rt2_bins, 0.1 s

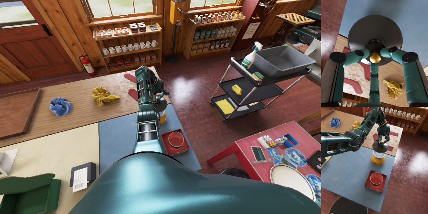R 605 -157 1080, 0 0 -100, 2 100 0, 28, tips 0 -21 151, 20 12 152, -20 11 152. Camera 100 -22 1710, 55 -18 -81, -31 -95 0

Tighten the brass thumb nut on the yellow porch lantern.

0 128 128 128 128 128 128 213 128 129 128 127 127 128 129 127 128
